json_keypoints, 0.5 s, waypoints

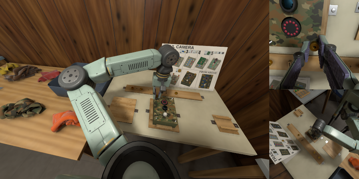R 606 -68 81, 0 0 -100, -3 100 0, 18. Base. Camera 236 12 490, 69 10 -71, 15 -99 0
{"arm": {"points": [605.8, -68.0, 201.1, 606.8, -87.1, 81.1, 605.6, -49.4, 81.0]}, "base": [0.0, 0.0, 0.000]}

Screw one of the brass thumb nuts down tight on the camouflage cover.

{"arm": {"points": [606.1, -67.8, 201.1, 594.2, -78.9, 81.1, 618.3, -57.6, 81.0]}}
